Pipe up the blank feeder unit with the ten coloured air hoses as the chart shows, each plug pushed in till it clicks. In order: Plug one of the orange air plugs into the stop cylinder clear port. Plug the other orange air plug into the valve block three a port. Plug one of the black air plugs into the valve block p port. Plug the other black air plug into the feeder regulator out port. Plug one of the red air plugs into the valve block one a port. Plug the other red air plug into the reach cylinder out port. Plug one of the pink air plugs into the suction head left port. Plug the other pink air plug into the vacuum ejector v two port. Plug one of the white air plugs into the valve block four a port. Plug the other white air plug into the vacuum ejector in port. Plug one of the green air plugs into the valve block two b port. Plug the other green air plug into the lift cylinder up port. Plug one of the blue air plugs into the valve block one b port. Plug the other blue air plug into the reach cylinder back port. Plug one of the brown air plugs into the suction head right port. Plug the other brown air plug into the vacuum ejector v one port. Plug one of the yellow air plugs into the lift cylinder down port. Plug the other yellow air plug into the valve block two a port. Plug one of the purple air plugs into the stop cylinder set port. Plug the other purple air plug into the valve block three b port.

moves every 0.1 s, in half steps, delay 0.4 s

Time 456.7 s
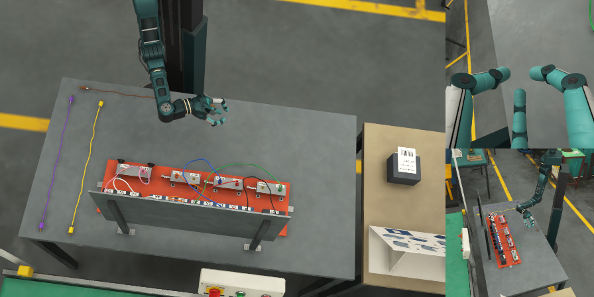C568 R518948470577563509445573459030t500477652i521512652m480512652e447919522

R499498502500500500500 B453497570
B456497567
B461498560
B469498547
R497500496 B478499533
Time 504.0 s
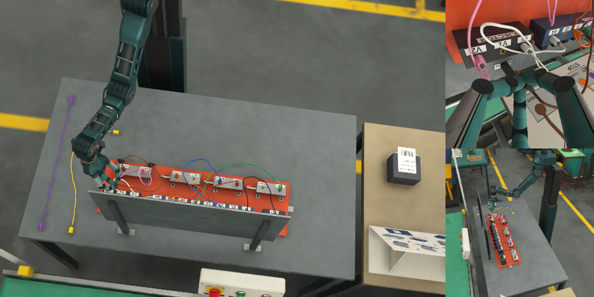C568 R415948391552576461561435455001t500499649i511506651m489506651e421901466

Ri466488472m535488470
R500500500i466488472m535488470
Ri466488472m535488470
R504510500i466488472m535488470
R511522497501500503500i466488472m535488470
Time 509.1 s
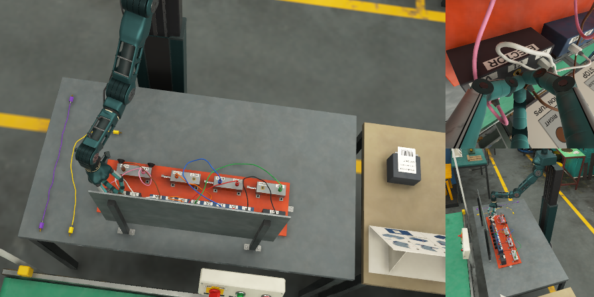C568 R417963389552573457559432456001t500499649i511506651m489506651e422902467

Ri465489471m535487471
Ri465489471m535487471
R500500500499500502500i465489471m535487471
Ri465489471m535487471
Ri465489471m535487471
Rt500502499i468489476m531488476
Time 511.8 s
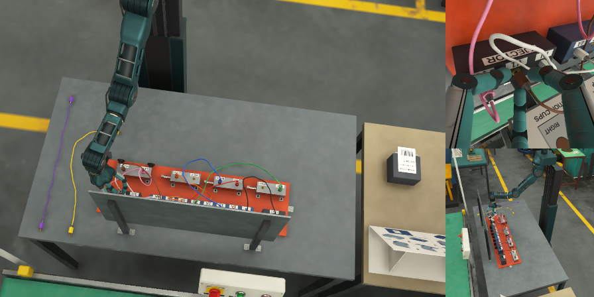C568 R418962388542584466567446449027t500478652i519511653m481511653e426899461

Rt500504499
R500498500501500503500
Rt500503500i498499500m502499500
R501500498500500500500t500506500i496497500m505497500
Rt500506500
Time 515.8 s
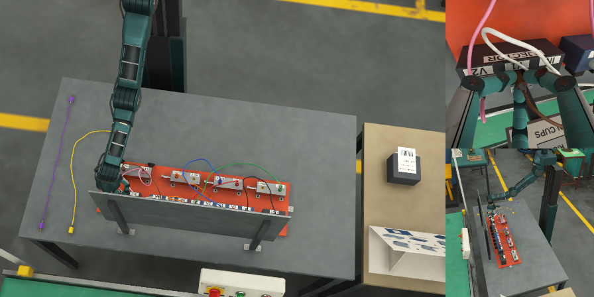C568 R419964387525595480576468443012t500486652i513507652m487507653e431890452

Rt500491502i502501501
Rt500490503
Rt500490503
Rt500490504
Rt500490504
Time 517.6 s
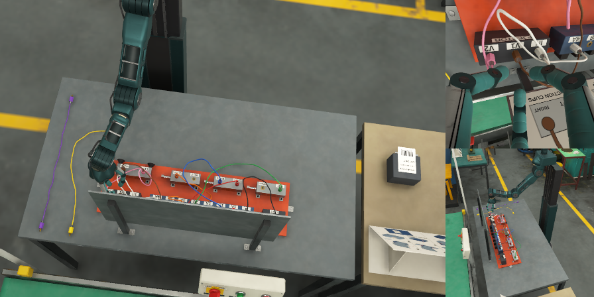C568 R416943390523593470576464447031t500476653i521512653m480512653e430900461

R496434507464508491500
R497432505465508490500
R495430504466508488500
R496426503467508486500
R498420503467510486500
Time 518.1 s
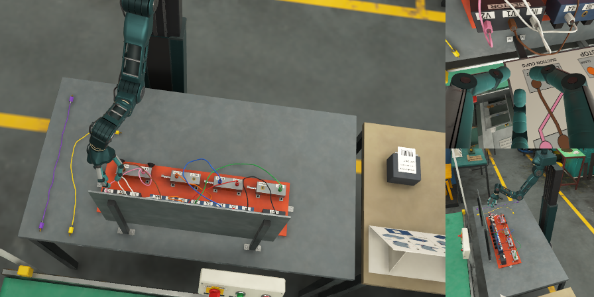C568 R414927391520577440573447457031t500476653i521512653m480512653e431908473

R498418503467510486500
R498414503467508486500
R499408502467508486500
R499404502467510486500
R499410502466508488500
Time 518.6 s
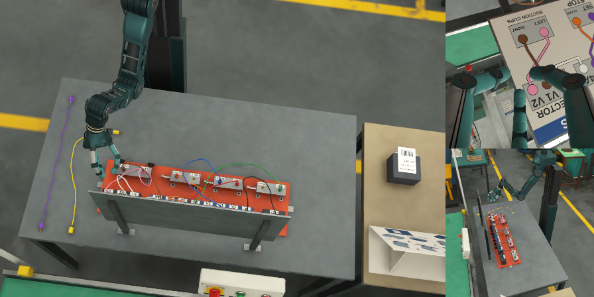C568 R414906392522552417563428471031t500476653i521512653m480512653e428910478

R499418502465508490500
R499422502465510492500
R501422503469510494500
R501430503477506496500
R500444500488502498500
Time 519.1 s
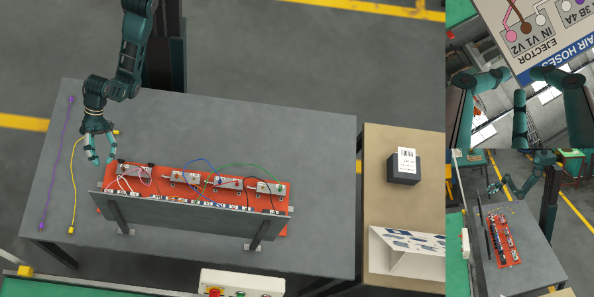C568 R413881392519522404552415491031t500476653i521512653m480512653e426910478

R498468499
hold
hold
hold
hold
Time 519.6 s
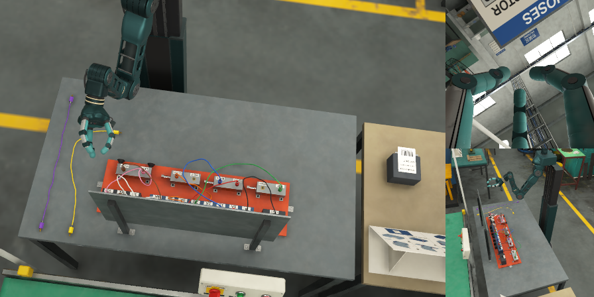C568 R413863392513501401548413506031t500476653i521512653m480512653e424907474

R502504501
R500512500e500512500
R500522500e499524497
R500532500e499532497
R500538500e500538500
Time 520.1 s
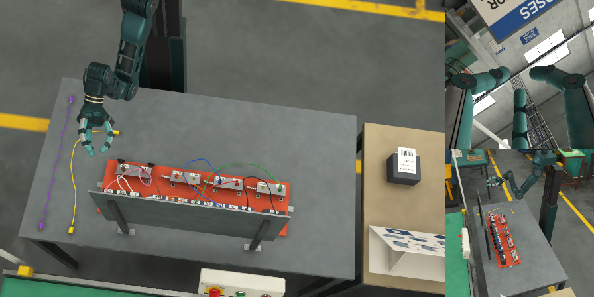C568 R413862392513501401548413506031t500476653i521512653m480512653e424907474

R500546500e503544504
R500552500e504548509
R500548500e503544506
R500540500e502540501
R500540500e500540500
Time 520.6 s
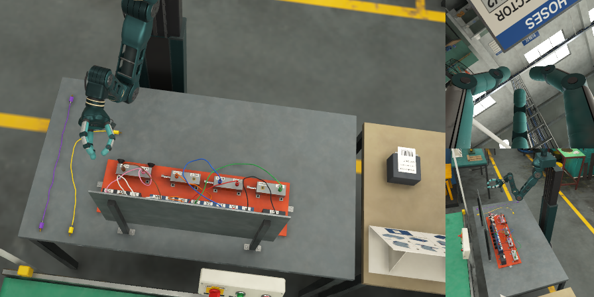C568 R413871392513501401548413506031t500476653i521512653m480512653e424916474

R500542500e500542500
R500542500e500542500
R500540500e501540498
R500538500e499540497
R500540500e500542500
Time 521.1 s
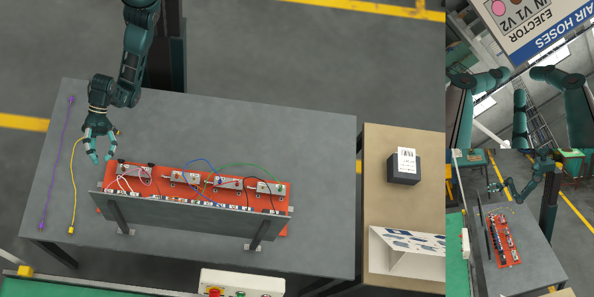C568 R413883392513501401548413506031t500476653i521512653m480512653e425928475

R500540500e500542500
R500540500e500540500
R500538500e499540497
R500542500e500542500
R500544500e502544501
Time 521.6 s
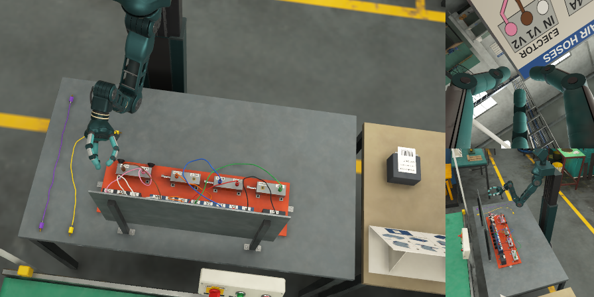C568 R413894392513501401548413506031t500476653i521512653m480512653e425939475

R500542500e500542500
R500540500e500540500
R500538500e499540497
R500542500e500542500
R500542500e500542500
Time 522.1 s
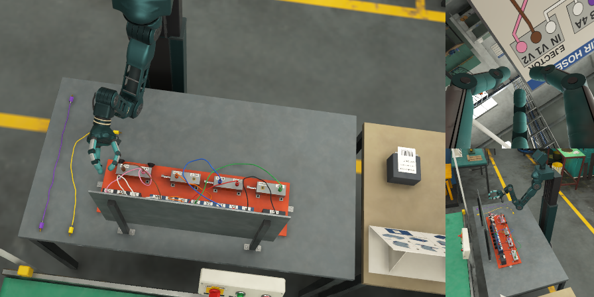C568 R413905392513501401548413506031t500476653i521512653m480512653e425950475

R500542500e500542500
R500540500e501542498
R500540500e501542498
R500542500e500542500
R500540500e500542500
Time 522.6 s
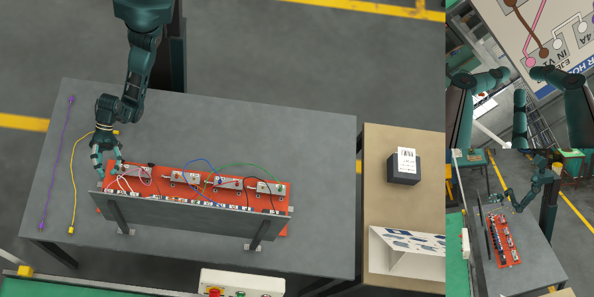C568 R413915392513501401548413506031t500476653i521512653m480512653e425959475

R500534500e498538495
R500526500e495532488
R500516500e498520492
R500508500e499508497
hold
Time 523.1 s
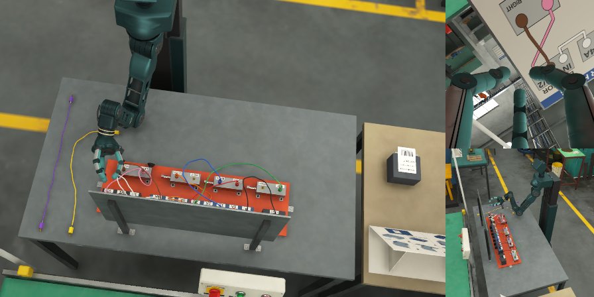C568 R413927392513501401548413506031t500476653i521512653m480512653e425972475

hold
hold
hold
R489508496501504494500
R474516493505506487500
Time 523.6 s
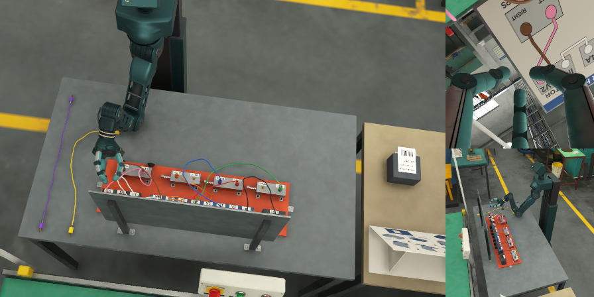C568 R413930392513501401548413506031t500476653i521512653m480512653e424975474

R462524490507510479500
R454526488508514473500
R452528487510516469500
R454526488511516467500
R457526487508516465500
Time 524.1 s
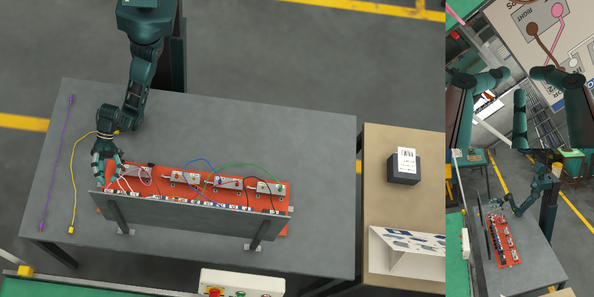C568 R408933391509503400540409501031t500476653i521512653m480512653e422975474

R457524487505518466500
R457524490505518466500
R459524491507516467500
R460524489507516467500
R461522488505516466500
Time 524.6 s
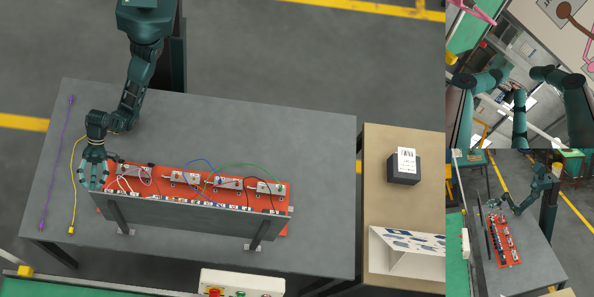C568 R395940387496510401510401490031t500476653i521512653m480512653e418973474

R463522489506516464500
R465522490508516465500
R465524490510516466500
R465526490510514466500
R466526488510514466500
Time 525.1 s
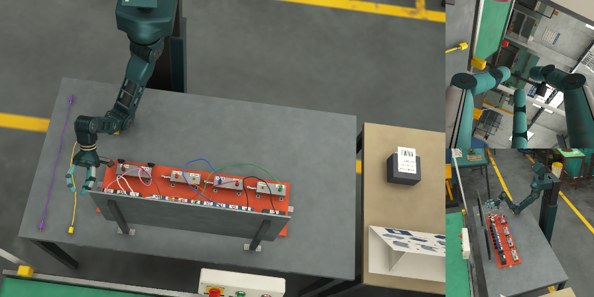C568 R384947385485518403477404486031t500476653i521512653m480512653e413970473

R468526487512514466500
R470528488514512467500
R475532488514512467500
R483536486516510468500
R486538483518510467500
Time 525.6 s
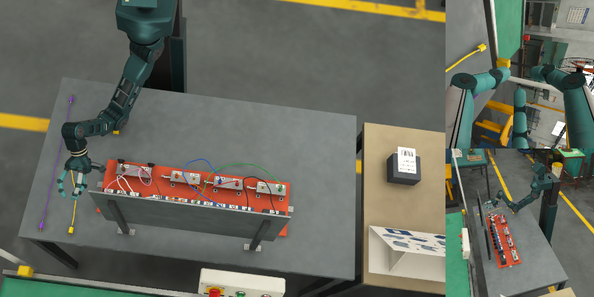C568 R375954382480533408446418483031t500476653i521512653m480512653e407965470

R491542483518508467500
R495546481517508469500
R497548477514510471500
R497548476510512474500
R497542477507508483500
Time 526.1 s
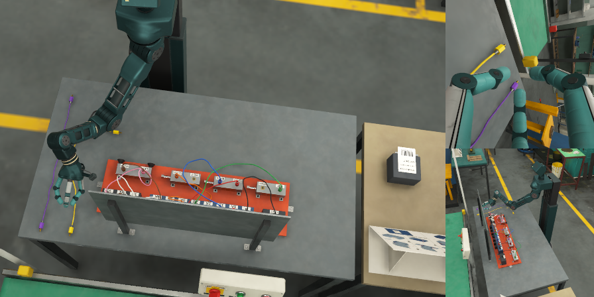C568 R370965378485552416422442478031t500476653i521512653m480512653e401958466

R497534480503504490500
R500520488
hold
hold
hold
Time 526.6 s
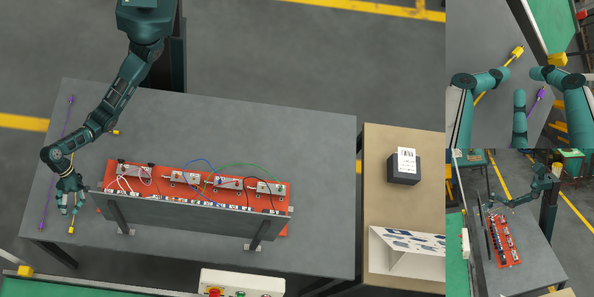C568 R369977372490562422410460480031t500476653i521512653m480512653e399953462

R504498480
R508498461500498500500
R512504449501496503500
R511510451
R507514463500498500500
R504516477
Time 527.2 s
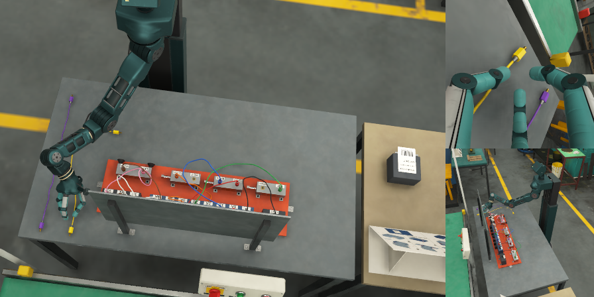C568 R370977370490561422410461480031t500476653i521512653m480512653e399952461

R501516487
R500514491
R500508496
hold
Rt500499500
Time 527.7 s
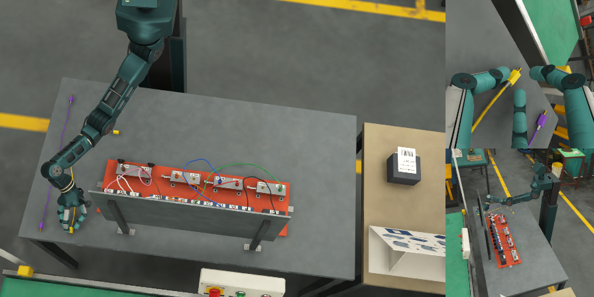C568 R372981359492562422411460478031t500476653i521512653m480512653e399942454

Rt500503500i497498500m503498500
Rt500505500i495497500m505497500
hold
Rt500505500i495497500m505497500
Rt500505500i495497500m505497500
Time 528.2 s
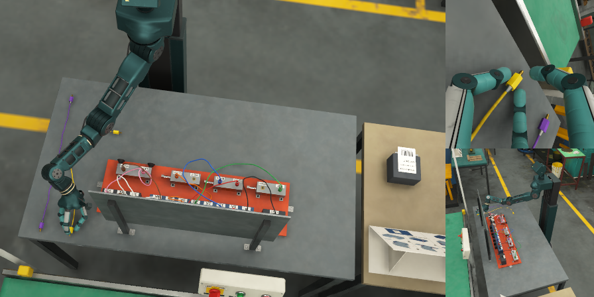C568 R372982358492561421411460478030t500478652i521512653m480512653e399941453

Rt500499500i495497500m501500500
Rt500499500i495497500
Rt500506498i495497497m508496496
Rt500516493i484491489m519489489
Rt500524487i476486481m529483480
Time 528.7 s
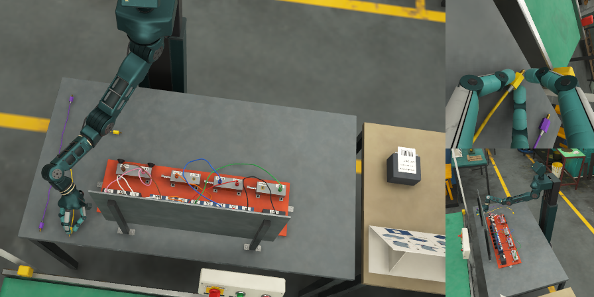C568 R372982358492562422411460478016t500484653i513507653m485509654e399941453

Rt500524485i477487480m530483477
Ri483490486
hold
hold
R498484508t500522487i484491486
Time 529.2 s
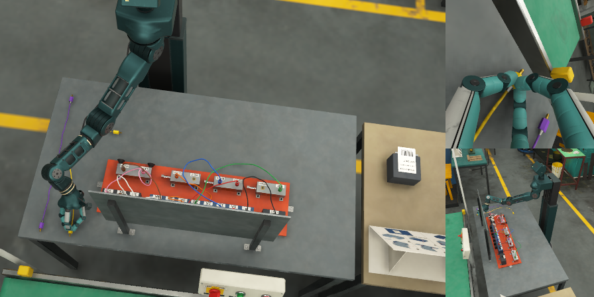C568 R372982358492561422411460478000t500488651i500500645m489506651e399941453

R496466516
R494446531
R496436548
R501436569493502501500
R504440583487504499500
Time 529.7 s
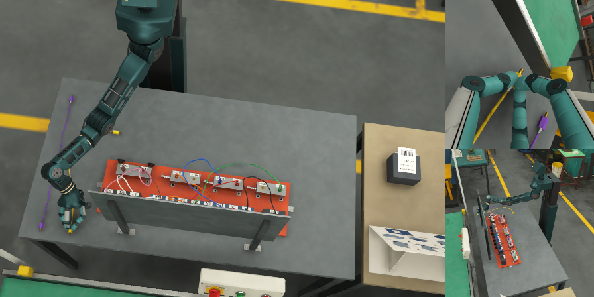C568 R371979360492562422411460478000t500488651i500500645m489506652e399943454

R509448592482506499500
R509452594477506501500
R513458596475506500500
R513460596475506500500
R512460598472508501500
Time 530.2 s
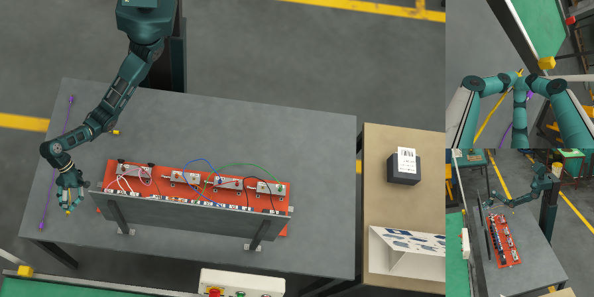C568 R372962378489555417410459484000t500488651i500500645m489506652e400957466

R512460598472508501500
R512460598472508501500
R512462598472506501500
R512462598472506501500
R499502497500500500500
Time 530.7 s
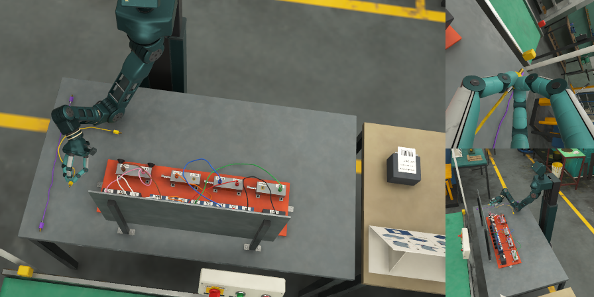C568 R375951404482534408410456501000t500488651i500500645m489506652e404972485

hold
R497500501500500500500
hold
hold
R497500498
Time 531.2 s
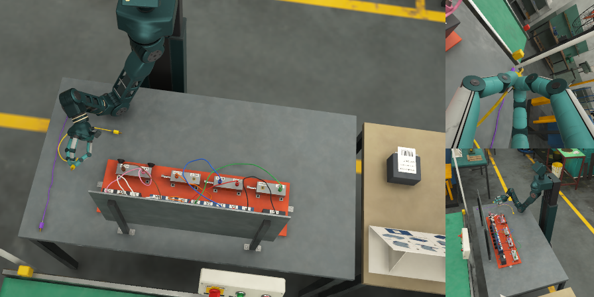C568 R377946413480525405411455507000t500488651i500500645m489506652e406976491

R497492498
R497486498
R497484498t500521487
R502488501t500520487i485491486
hold
hold
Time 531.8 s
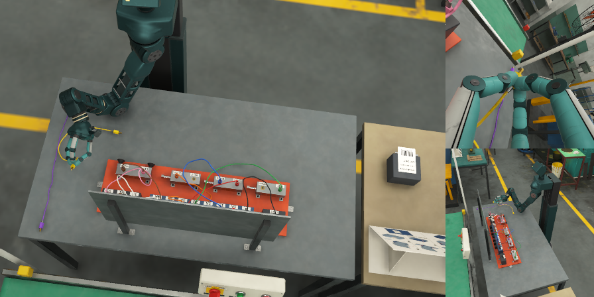C568 R376945413480526405411456507000t500488651i500500645m489506652e405975491

R498502499t500519487i486492486
R498500499t500520488i485491487
R500492500t500519488e500494500
R502480501t500520488m528484478e500480500
R502464501e500466500
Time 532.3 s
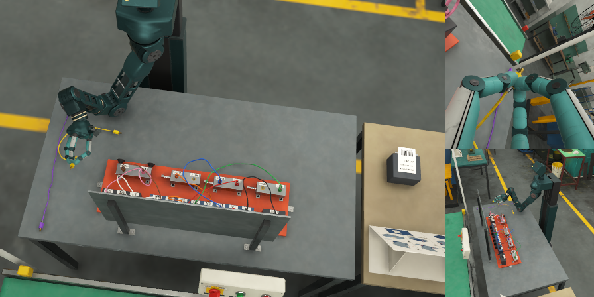C568 R376944413480526405411456507000t500489650i500500645m489506652e404974490

R500452500e497456498
R500448500e493452496
R500454500e497456498
R500458500e500458500
R500460500e502458501
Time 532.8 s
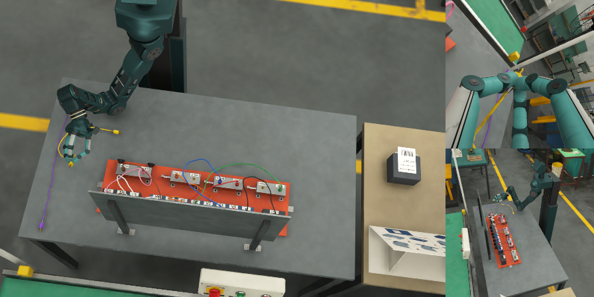C568 R376936413480526405411456507000t500489650i500500645m489506652e403968490

R500456500e500458500
R500460500e502460501
R500466500e505462503
R500480500e509474505
hold
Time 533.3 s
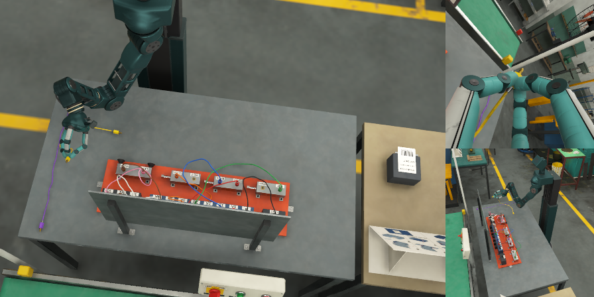C568 R376924413480526405411456507000t500489650i500500645m489506652e403956489

hold
hold
hold
hold
R505508516497502501500t500521488m528483477
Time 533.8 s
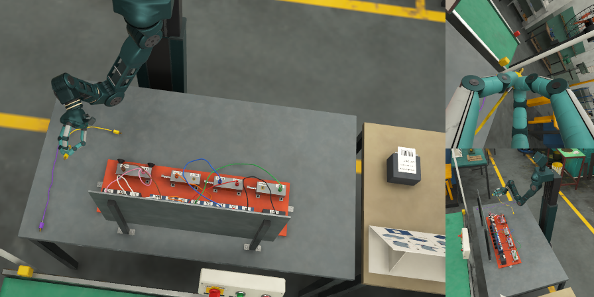C568 R376920413480526405411456507000t500489650i500500645m489506652e404951490

R506518535495504502500
R506530558493504501500
R508540576492506502500
R511548586489510503500
R513548587486514504500
R511542575486512504500
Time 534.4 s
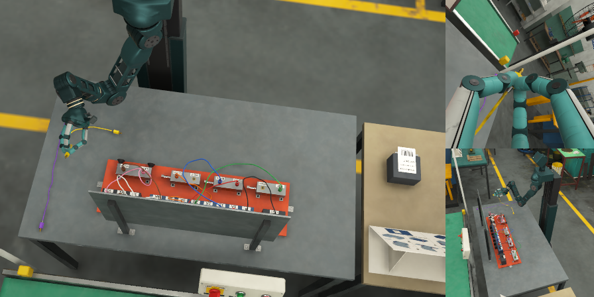C568 R377921416479524405411455509000t500488650i500500645m489506652e406953493

R508532555491508504500
R502518529
R500506509500502500500
hold
hold
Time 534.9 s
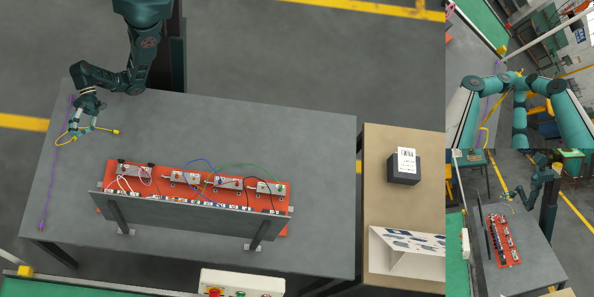C568 R379933438470513406414455522000t500488651i500500645m489506652e427963511

B499500500
B490500500
B475500500
B462500500
B457500500
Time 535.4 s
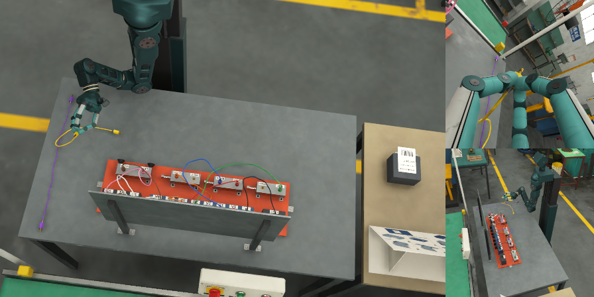C568 R379935442468511406414454524000t500488651i500500645m489506652e431964513

B461500501
Rm528482477 B475500501
B491500503
B500500512
B502500526
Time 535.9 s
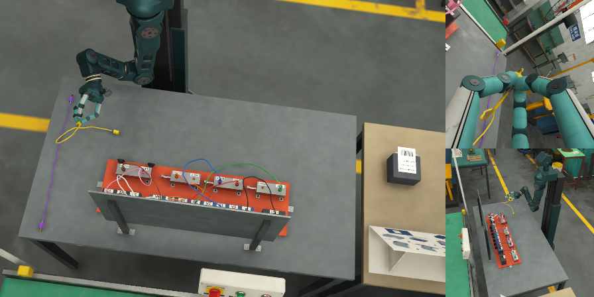C568 R381935458468511406414454524000t500488651i500500645m489506652e433964531

B501500541
R503498506m528482477 B500500553
Rm528482476 B499500563
Rm528482476 B500500570
R500500496m528482476 B500500574
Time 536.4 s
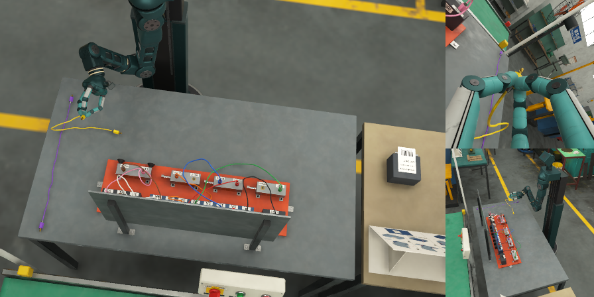C568 R386935457473512405413454519000t500488651i500500645m489506652e435964532

R502500497m528482476 B500500575
Rm528482476 B500500573
Rm528482476 B500500568
Rt500520488m528482476 B500500560
Rm528482476 B500500550
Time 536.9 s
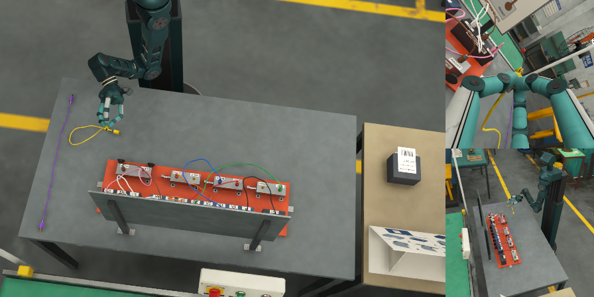C568 R412935446497512401411454498000t500488651i500500645m489506652e442964530

R498500499m528482476 B500500537
R497500501m528482476 B500500523
Rm528482476
R497500501m528482476
Rm528482476
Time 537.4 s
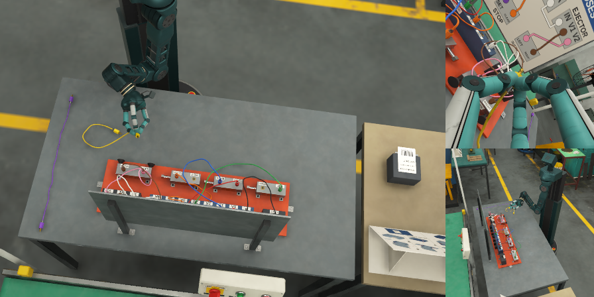C568 R438935441519511402414454478000t500488651i500500645m489506652e447964529

Rm528482476
Rm528482476
Rm528482476
Rm528482476
Rm528482476
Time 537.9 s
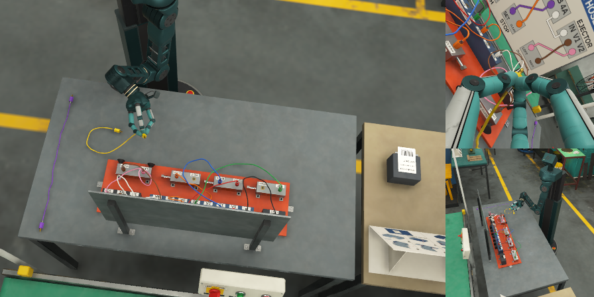C568 R441935441522511403415454475000t500488651i500500645m489506652e447964529

Rm528482476
Rm528482476
R504500500m528482476
R520500497500494500500m528482476
R540500495499488502500m528482476
R560500490494482506500m528482476
R577500490488480509500m528482476
R584500489482480515500m528482476
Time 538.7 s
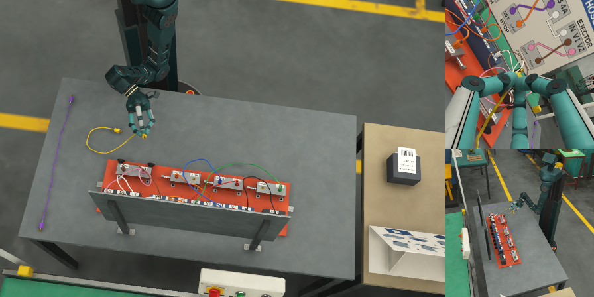C568 R441935441522511403415454475000t500488651i500500645m489506652e448964529

R581498490477480521500m528482476
R574498491473482524500m528482476
R568500492473484524500m528481476
R564500492473484524500m528481476
R559500492473484524500m528481476
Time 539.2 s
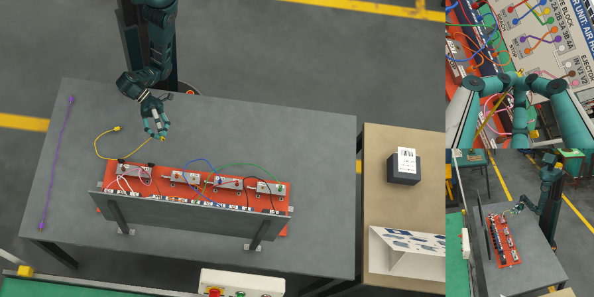C568 R460935439537505407424444467000t500488651i500500645m489506652e451964530

R555502492473486524500m528481476
R552502492475486525500m528481476
R550500493475486525500t501520489m528481476
R548498492473486524500m528481476
R545500493473488524500m528481476
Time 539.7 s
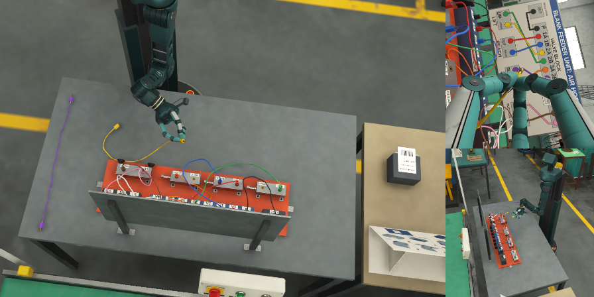C568 R479934436552491415446419476000t500488651i500500645m489506652e454964532

R543500492472488526500m528481476
R542500494472488526500m528481476
R542500494473488524500m528481476
R541500493473490524500m528481476
R541498493472490526500m528481476
